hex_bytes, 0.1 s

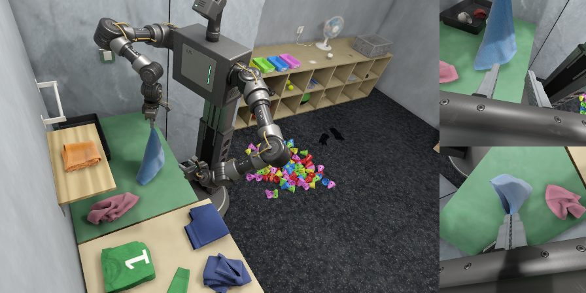R -197 919 1053, 0 100 0, -1 0 -100, 1. L -17 1020 910, -55 42 72, 79 0 61, 43. Base. Camera 2058, 10 69 72, 99 -15 0

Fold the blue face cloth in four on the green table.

83A7E6842800800800FFF8008008008008008009B8800800800
